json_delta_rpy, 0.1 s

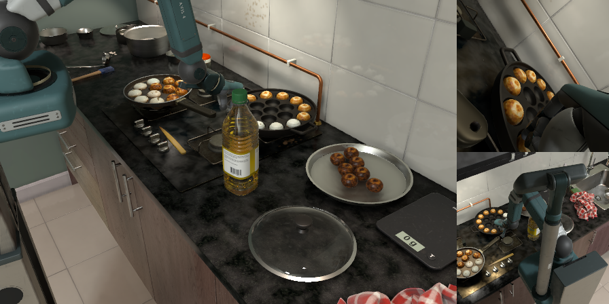R 608 97 80, 22 -11 -97, 92 35 17, 0, tips 21 44 80, 17 48 125, 6 44 74. Base. Camera 95 -955 708, 35 76 -55, 90 -43 -3

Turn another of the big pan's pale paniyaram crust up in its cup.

{"arm": {"position": {"x": 4.5, "y": -8.5, "z": 8.3}, "rotation": {"roll": 0.0, "pitch": 0.0, "yaw": -1.1}}}
